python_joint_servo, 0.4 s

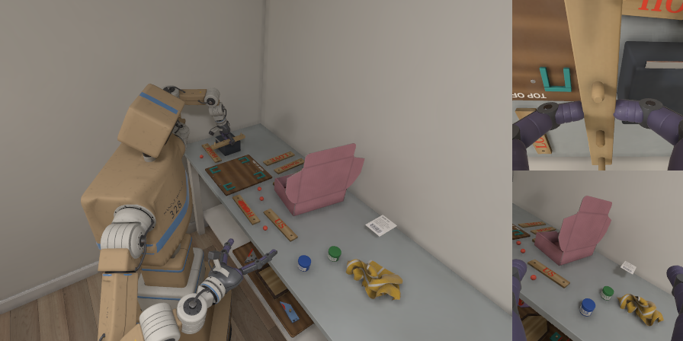R joints 8 54 35 129 -61 27 152, 370 -260 346, 51 86 -7, 83 -46 33, 126, tips 0 -74 146, 0 74 147. L joints 72 116 -70 114 -75 -3 41, 201 642 121, 23 20 -95, -65 76 1, 20, tips 0 20 130, 0 -17 130. Torso joints 458. Base. Camera 392 -795 1030, -2 79 -61, 100 4 3
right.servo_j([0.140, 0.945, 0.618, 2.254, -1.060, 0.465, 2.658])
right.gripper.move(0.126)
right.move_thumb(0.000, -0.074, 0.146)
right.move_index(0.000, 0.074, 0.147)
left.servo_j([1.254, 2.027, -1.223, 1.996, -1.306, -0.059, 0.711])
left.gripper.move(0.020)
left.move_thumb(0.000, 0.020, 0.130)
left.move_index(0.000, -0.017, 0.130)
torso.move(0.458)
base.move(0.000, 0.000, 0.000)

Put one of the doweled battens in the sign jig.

right.servo_j([0.136, 0.943, 0.619, 2.254, -1.062, 0.465, 2.653])
left.servo_j([1.084, 2.007, -1.179, 2.440, -1.207, -0.206, 1.088])
left.gripper.move(0.006)
left.move_thumb(0.000, 0.008, 0.123)
left.move_index(0.000, 0.002, 0.120)
torso.move(0.460)
base.move(0.000, 0.000, 0.001)
